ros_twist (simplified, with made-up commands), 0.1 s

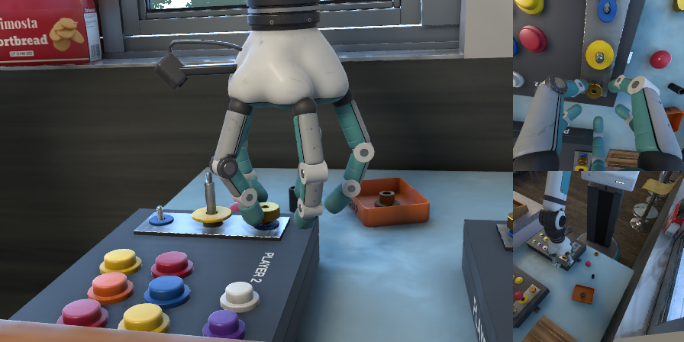R 637 -14 875, 0 0 -100, 84 54 0, 59, tips 0 -39 147, 35 -11 147, 22 30 146, -22 30 146, -35 -12 146. Base. Camera 619 -514 1050, -2 96 -28, 100 1 -5

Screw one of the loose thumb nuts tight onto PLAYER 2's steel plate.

twist: {linear: {x: 0.023, y: 0.094, z: -0.001}, angular: {x: 0.00, y: 0.00, z: 0.00}}
gripper: {position: 0.060}
thumb: {thumb_x: 0.000, thumb_y: 0.000, thumb_z: 0.000}
index: {index_x: 0.000, index_y: 0.000, index_z: 0.000}
middle: {middle_x: 0.000, middle_y: 0.000, middle_z: 0.000}
ring: {ring_x: 0.000, ring_y: 0.000, ring_z: 0.000}
little: {little_x: 0.000, little_y: 0.000, little_z: 0.000}
cmd_vel: {linear: {x: 0.000, y: 0.000}, angular: {z: 0.00}}
